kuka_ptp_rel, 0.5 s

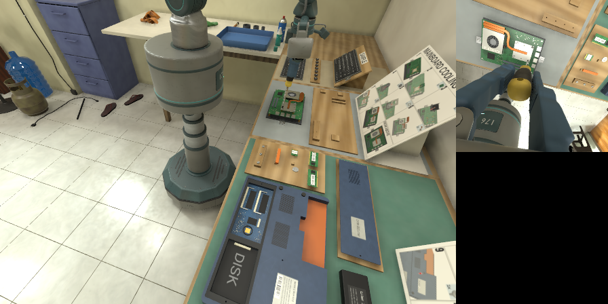R joints 22 26 119 0 35 165, 461 -177 1017, 1 0 -100, -14 -99 0, 32. Torso joints 274. Base. Camera 352 -940 1360, -11 69 -72, 99 17 2

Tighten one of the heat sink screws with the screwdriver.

PTP_REL {A1 -0.33, A2 -0.46, A3 -0.60, A4 -0.01, A5 1.19, A6 -11.99}
GRIP(22.1)
